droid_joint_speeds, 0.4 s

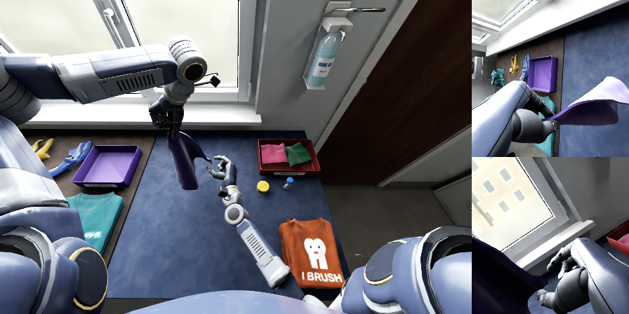R joints 48 -15 -79 82 58 19 3, 482 92 186, 61 76 -24, 79 -57 20, 19, tips 15 23 124, 15 71 126, 6 43 74, -10 40 66, -21 39 60. L joints 28 108 -96 87 90 -109 93, 463 192 368, -44 9 -89, -64 -73 25, 0, tips 15 -44 124, 17 -54 126, 6 -45 63, -10 -43 56, -22 -42 51. Torso joints 663. Base. Head 0 54. Camera 106 1 754, 58 0 -81, 0 -100 0

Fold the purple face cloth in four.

[0.65, -0.03, -0.63, -0.19, -0.09, 0.02, 0.06, 0.80, 0.000, 0.000, 0.000, 0.000, 0.000, 0.000, 0.000, 0.000, 0.000, 0.000, 0.000, 0.000, 0.000, 0.000, 0.000, 0.00, 0.00, 0.00, 0.00, 0.00, 0.00, 0.00, 1.00, 0.000, 0.000, 0.000, 0.000, 0.000, 0.000, 0.000, 0.000, 0.000, 0.000, 0.000, 0.000, 0.000, 0.000, 0.000, 0.000, 0.000, 0.000, 0.000, 0.00, 0.00]
